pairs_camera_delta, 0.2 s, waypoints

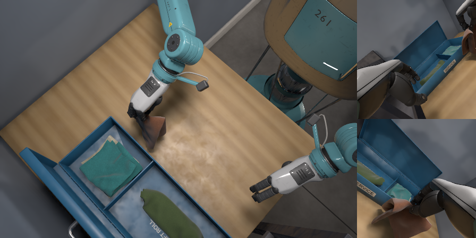R -94 -10 797, -20 44 88, -74 52 -43, 0, tips 14 36 125, 21 50 126, 4 50 126. L 204 156 717, -30 38 88, 79 -42 45, 40, tips 15 -19 124, 21 -74 126, 4 -74 125. Base. Camera 1773, 1 -29 -96

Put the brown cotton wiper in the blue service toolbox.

R: position x=-1 y=+1 z=+2 rotation rx=-0.5 ry=-0.5 rz=+0.1 thumb thumb_x=+3 thumb_y=+20 thumb_z=-7 index index_x=-1 index_y=-11 index_z=-5 middle middle_x=+1 middle_y=-7 middle_z=-4 | L: position x=-11 y=+0 z=-4 rotation rx=-0.5 ry=+0.0 rz=+0.0 grip=+1 thumb thumb_x=+0 thumb_y=+0 thumb_z=+0 index index_x=+0 index_y=+0 index_z=+0 middle middle_x=+0 middle_y=+0 middle_z=+0 | base forward=+0 left=+0 turn_left=+0.0
